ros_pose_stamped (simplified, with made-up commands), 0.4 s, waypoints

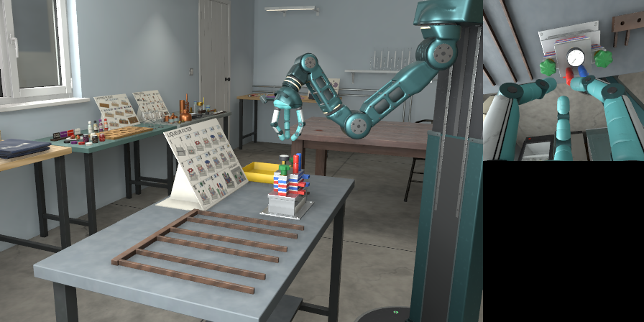R 513 -211 1063, -2 2 -100, -100 4 2, 24, tips 0 -20 152, 17 10 152, -17 10 153. Base. Camera 1407 1010 1316, -49 -84 -22, -86 50 1
pose: {position: {x: 0.5134, y: -0.2111, z: 1.0630}, orientation: {x: 0.693, y: -0.721, z: -0.016, w: 0.001}}
gripper: {position: 0.0235}
thumb: {thumb_x: 0.0000, thumb_y: -0.0200, thumb_z: 0.1520}
index: {index_x: 0.0175, index_y: 0.0101, index_z: 0.1522}
middle: {middle_x: -0.0173, middle_y: 0.0100, middle_z: 0.1526}
base: {forward: 0.0000, left: 0.0000, turn_left: 0.000}

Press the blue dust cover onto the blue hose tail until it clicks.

pose: {position: {x: 0.5195, y: -0.2104, z: 1.0676}, orientation: {x: 0.693, y: -0.721, z: -0.014, w: -0.001}}
gripper: {position: 0.0236}
thumb: {thumb_x: 0.0000, thumb_y: -0.0197, thumb_z: 0.1520}
index: {index_x: 0.0179, index_y: 0.0102, index_z: 0.1523}
middle: {middle_x: -0.0173, middle_y: 0.0096, middle_z: 0.1522}
base: {forward: 0.0003, left: 0.0000, turn_left: 0.000}
